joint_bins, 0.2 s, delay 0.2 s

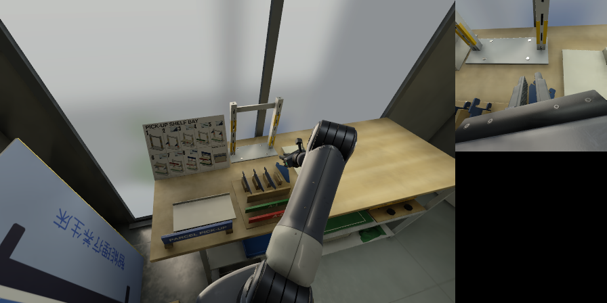R joints 48 65 70 86 38 49, 596 -394 98, 81 2 -59, 13 -98 16, 17. Torso joints 578. Base. Camera 20 124 783, 70 -25 -67, -33 -94 0

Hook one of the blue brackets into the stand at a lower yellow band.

128 135 108 96 144 107 175 128 128 128 128
